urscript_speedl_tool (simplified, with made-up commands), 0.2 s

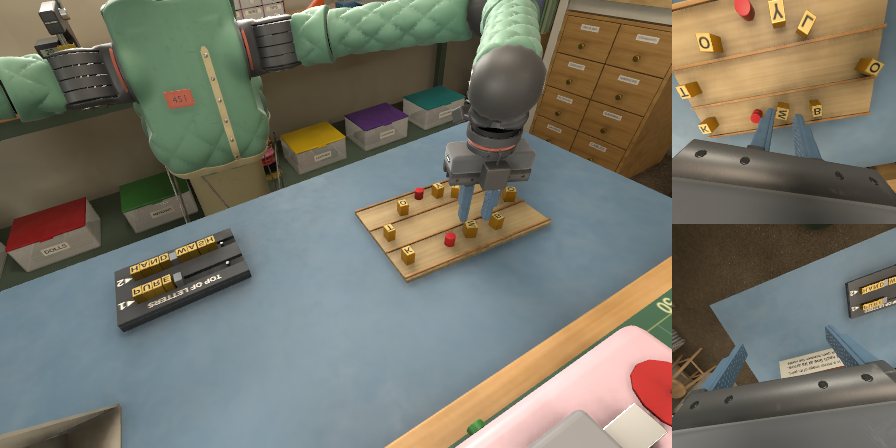R -591 168 295, 0 100 0, 93 0 36, 110. L 194 387 442, 0 100 1, 100 0 -1, 26. Camera 442, -6 66 75, 100 8 0

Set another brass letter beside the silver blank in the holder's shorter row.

right: speedl(in_tool([-0.001, -0.002, 0.001, 0.00, 0.00, 0.00]), a=5)
right: rq_move(0)
left: speedl(in_tool([-0.001, -0.005, 0.039, 0.00, 0.00, 0.00]), a=5)
left: rq_move(195)
